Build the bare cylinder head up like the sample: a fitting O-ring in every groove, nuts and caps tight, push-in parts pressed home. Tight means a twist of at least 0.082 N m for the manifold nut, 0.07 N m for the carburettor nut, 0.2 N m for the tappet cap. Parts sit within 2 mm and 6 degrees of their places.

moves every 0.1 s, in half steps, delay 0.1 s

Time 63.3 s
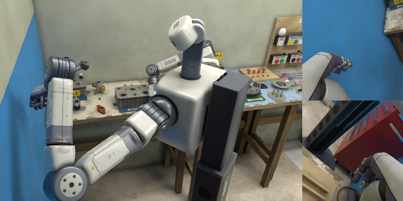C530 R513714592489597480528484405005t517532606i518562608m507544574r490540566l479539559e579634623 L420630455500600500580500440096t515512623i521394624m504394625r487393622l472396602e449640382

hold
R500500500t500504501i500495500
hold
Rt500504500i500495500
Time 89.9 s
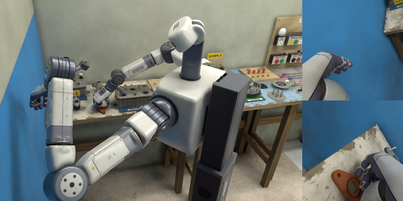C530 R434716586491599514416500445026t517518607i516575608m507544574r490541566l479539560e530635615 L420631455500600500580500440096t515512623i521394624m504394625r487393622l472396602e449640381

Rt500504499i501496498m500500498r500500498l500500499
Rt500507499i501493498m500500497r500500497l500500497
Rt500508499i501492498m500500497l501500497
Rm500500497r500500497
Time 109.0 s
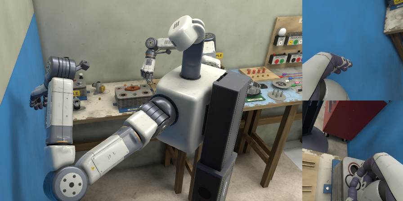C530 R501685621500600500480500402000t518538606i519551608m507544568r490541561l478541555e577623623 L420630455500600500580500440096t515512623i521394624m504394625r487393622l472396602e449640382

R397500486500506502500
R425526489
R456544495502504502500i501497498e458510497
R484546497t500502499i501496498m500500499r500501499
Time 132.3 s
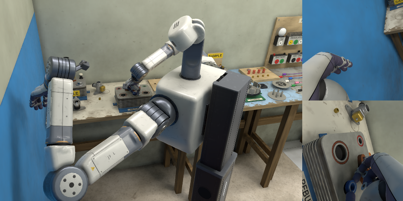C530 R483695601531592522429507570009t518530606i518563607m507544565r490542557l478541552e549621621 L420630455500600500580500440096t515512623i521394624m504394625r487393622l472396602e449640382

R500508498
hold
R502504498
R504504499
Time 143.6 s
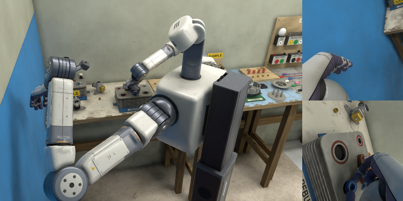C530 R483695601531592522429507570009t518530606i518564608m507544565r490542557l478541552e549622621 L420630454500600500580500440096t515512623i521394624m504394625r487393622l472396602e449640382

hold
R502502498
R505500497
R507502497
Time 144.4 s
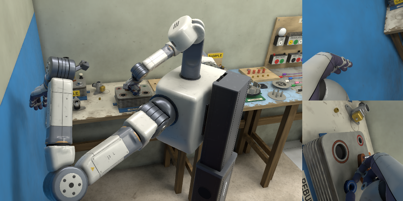C530 R484695601531592522429507570009t518530606i518563608m507544565r490542557l478541552e550622621 L420631454500600500580500440096t515512623i521394624m504394625r487393622l472396602e449640382

hold
R504508501
hold
R502508500i501495498
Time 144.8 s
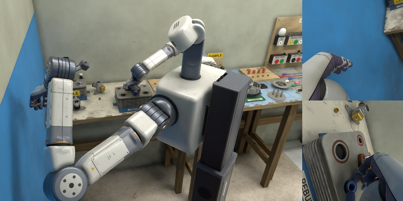C530 R483695601531592523429507570009t518530606i518563608m507544565r490542557l478541552e550623621 L420631454500600500580500440096t515512623i521394624m504394625r487393622l472396602e449640382

hold
hold
R506506501
R504504501
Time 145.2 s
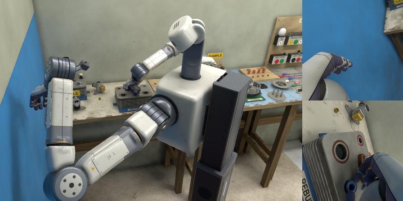C530 R483695601531592523429507570009t518530606i518563608m507544565r490542557l478541552e550623621 L420631454500600500580500440096t515512623i521394624m504394625r487393622l472396602e449640382

R502506500
hold
R502508500
hold
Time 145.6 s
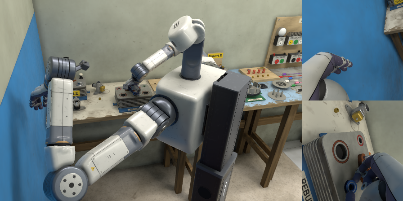C530 R483695601531592522429507570009t518530606i518563608m507544565r490542557l478541552e550623621 L420630454500600500580500440096t515512623i521394624m504394625r487393622l472396602e449640382

hold
R504506499
hold
hold
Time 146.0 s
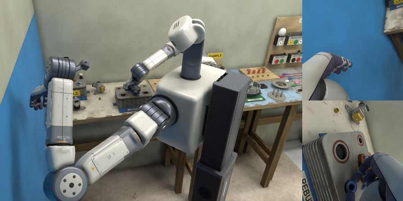C530 R483695601531592523429506570009t518530606i518563608m507544565r490542557l478541552e550623621 L420631454500600500580500440096t515512623i521394624m504394625r487393622l472396602e449640382

R502506500
hold
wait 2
R502498498
R502492498
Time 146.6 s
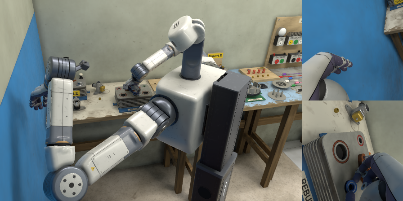C530 R483695601531592522429507570009t518530607i518563608m507544565r490542557l478541552e550623621 L420631454500600500580500440096t515512623i521394624m504394625r487393622l472396602e449640382

R500490498
hold
hold
hold
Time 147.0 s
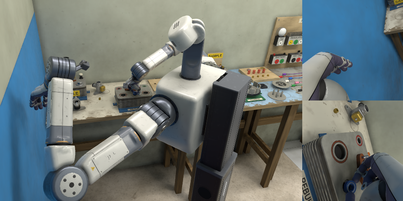C530 R484694600531592522429507570009t518529607i518563608m507544565r490542557l478541552e550622621 L420630454500600500580500440096t515512623i521394624m504394625r487393622l472396602e449640382

hold
R500500502498500500500
R500502502496500501500
R500502502493500503500
R500502502491500503500
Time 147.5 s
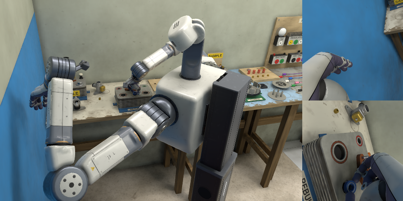C530 R483694601531593521429508570009t518529607i518563608m507544565r490542557l478541552e550622621 L420630454500600500580500440096t515512623i521394624m504394625r487393622l472396602e449640382

R500502502493500503500
R500506502
R500508500
R500508500
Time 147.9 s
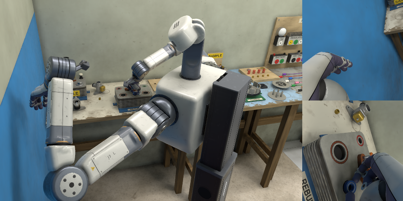C530 R483695601529594517429509570009t518529607i518563608m507544565r490542557l478541552e553623622 L420630455500600500580500440096t515512623i521394624m504394625r487393622l472396602e449640382

hold
R500500500
hold
hold
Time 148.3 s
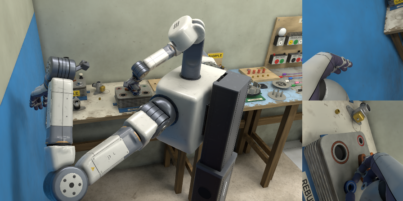C530 R483695601529594517429509570009t518529607i518563608m507544565r490542557l478541552e552623622 L420631454500600500580500440096t515512623i521394624m504394625r487393622l472396602e449640382

hold
Rt499503498i501495498
hold
hold
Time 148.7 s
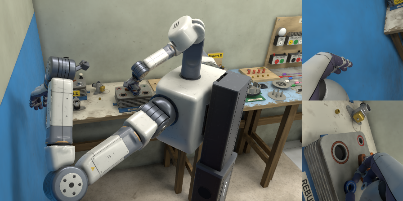C530 R483695601529594517429509570009t518529607i518563608m507544565r490542557l478541552e552623622 L420631455500600500580500440096t515512623i521394624m504394625r487393622l472396602e449640382

R500502500
R500506500
R500508500
R502510500
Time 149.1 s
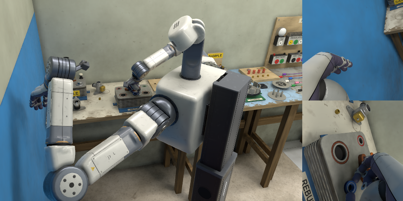C530 R483695601529594518429509570009t517529607i518563607m507544565r490542557l478541552e552623622 L420630454500600500580500440096t515512623i521394624m504394625r487393622l472396602e449640382

R502508500
hold
R500504502
R502504500
hold
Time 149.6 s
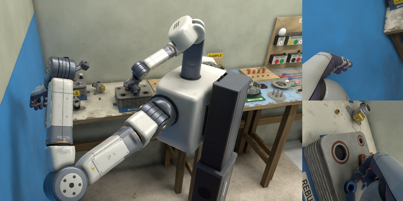C530 R483695601529594517429509570009t517529607i518563607m507544565r490542557l478541552e552624622 L420631454500600500580500440096t515512623i521394624m504394625r487393622l472396602e449640382

R500502498
R498502500
R500502502
R500500502
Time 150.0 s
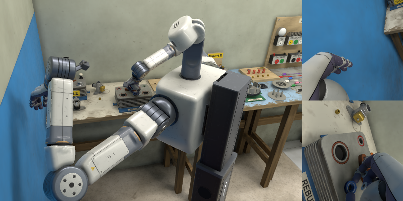C530 R483695601529594517429509570009t517529607i518563607m507544565r490542557l478541552e552624622 L420630454500600500580500440096t515512623i521394624m504394625r487393622l472396602e449640382

R499500504
R499504504
R500506502
hold
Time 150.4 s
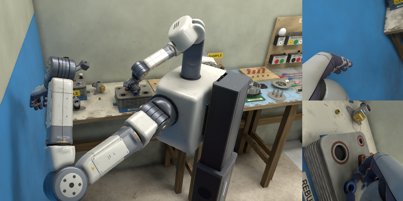C530 R483695601529594517429509569009t517529607i518562607m507544565r490542557l478541552e552624622 L420630454500600500580500440096t515512623i521394624m504394625r487393622l472396602e449640382

R499506504
Rt500504497i500496499
hold
R503504505
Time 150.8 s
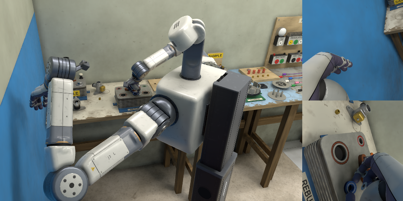C530 R483695601529594517429509569009t517529607i518562607m507544565r490542557l478541552e552624622 L420630454500600501580500440096t515512623i521394624m504394625r487393622l472396602e449640382

hold
R504502503
hold
R501504504
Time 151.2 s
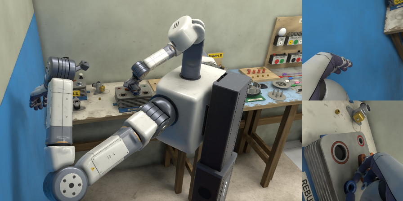C530 R483695601529594517429509569009t517529607i518563608m507544565r490542557l478541552e553624622 L420631454500600500580500440096t515512623i521394624m504394625r487393622l472396602e449640382

R501506504
R500508502
hold
R502508502
